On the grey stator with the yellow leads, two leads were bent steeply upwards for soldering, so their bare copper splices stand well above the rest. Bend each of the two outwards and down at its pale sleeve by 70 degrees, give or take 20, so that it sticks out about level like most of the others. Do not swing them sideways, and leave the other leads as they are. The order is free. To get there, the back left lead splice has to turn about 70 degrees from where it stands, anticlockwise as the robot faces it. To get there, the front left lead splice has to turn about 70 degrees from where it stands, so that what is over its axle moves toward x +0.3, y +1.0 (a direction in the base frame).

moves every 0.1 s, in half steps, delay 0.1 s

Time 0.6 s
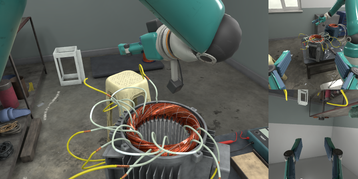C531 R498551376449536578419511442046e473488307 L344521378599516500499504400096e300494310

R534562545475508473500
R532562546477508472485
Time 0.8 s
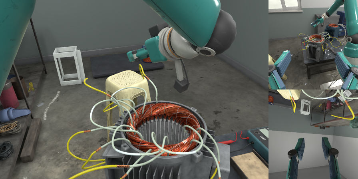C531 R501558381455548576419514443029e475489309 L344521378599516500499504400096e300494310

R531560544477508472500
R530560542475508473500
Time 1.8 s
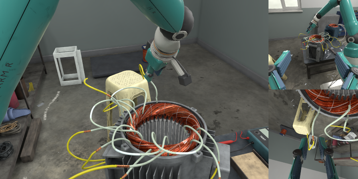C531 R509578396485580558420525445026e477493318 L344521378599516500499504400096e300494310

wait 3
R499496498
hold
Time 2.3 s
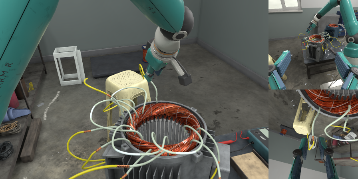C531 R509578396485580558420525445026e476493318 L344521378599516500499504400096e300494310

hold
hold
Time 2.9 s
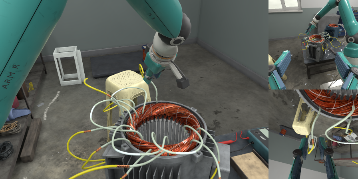C531 R508584400484580558420524445026e479496322 L344521378599516500499504400096e300494310

R495524518500500500500
R498514511
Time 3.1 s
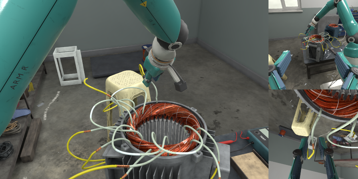C531 R508587402484580558420524445025e480498324 L344521378599516500499504400096e300494310

R499506506
hold
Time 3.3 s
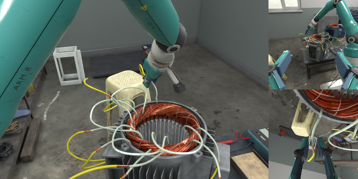C531 R507589403484580558420524445022e480498325 L344521378599516500499504400096e300494310

hold
R501496497500500500485
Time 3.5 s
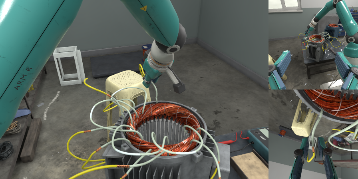C531 R507588403484580558420524445022e480498325 L344521378599516500499504400096e300494310

hold
hold
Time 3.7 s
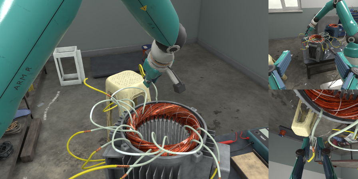C531 R508588403484580558420524445005e480498324 L344521378599516500499504400096e300494310

hold
R500498500499500498500
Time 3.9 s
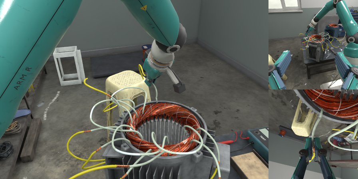C531 R508588403484580558420524445005e480498324 L344521378599516500499504400096e300494310

R498500501493500497497
R496504505487500494500
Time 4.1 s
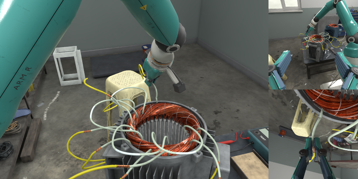C531 R508588403485581556421524444004e480498325 L344521378599516500499504400096e300494310

R494508509481500489500
R494510509477500487500
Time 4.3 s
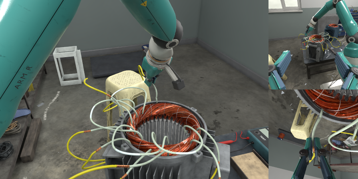C531 R507589404489586550422523442004e479498326 L344521378599516500499504400096e300494310

R494510509473500489500
R494510509472500487500
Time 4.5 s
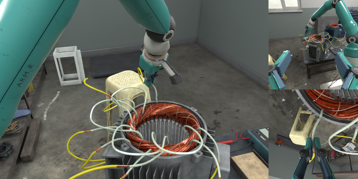C531 R507590405493591541423521440004e478499329 L344521378599516500499504400096e300494310

R494512509472500487500
R494514509471500485500
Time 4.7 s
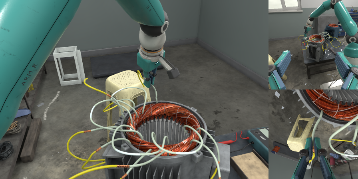C531 R506592406499595530424519438004e477500333 L344521378599516500499504400096e300494310

R494516509471500485500
R494516506471500485500
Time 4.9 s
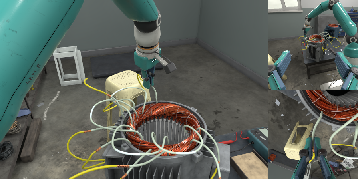C531 R506593407505598519425516436004e476503337 L344521378599516500499504400096e300494310

R494516506471500485500
R496516505470500486500
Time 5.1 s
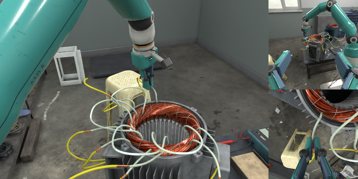C531 R505595407512599507426514434004e475506342 L344521378599516500499504400096e300494310

R497518502470500486500
R497518502471500485500
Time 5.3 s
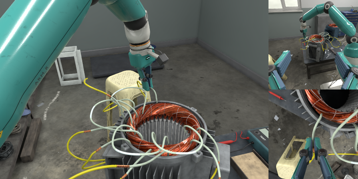C531 R505597408517598495426510433004e474510348 L344521378599516500499504400096e300494310

R498518501470500484500
R497518499468500485500
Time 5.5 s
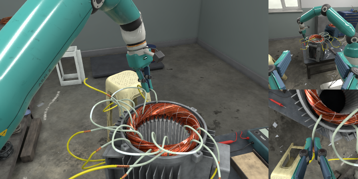C531 R505599408524596484427507432004e472515354 L344521378599516500499504400096e300494310

R499518498470500486500
R499518496471498485500
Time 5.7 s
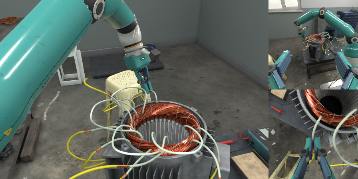C531 R505600408529592473427503432004e470521359 L344521378599516500499504400096e300494310

R499516496475498488500
R499512496480500492500
